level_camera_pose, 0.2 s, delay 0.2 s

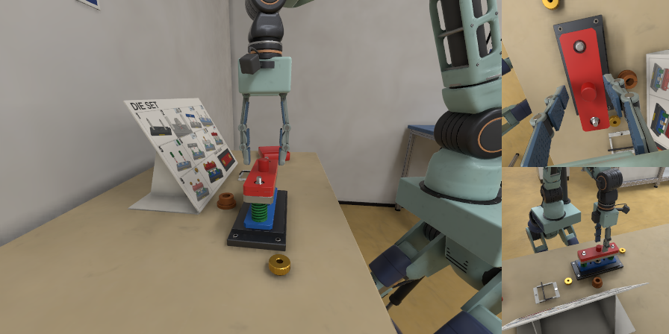R 27 118 460, 0 100 0, -100 0 9, 60. Base. Camera 272, 0 30 95, 100 1 0
R507530365500600500400500509060 B500500500

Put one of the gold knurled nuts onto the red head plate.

R509530342500600500401500487052
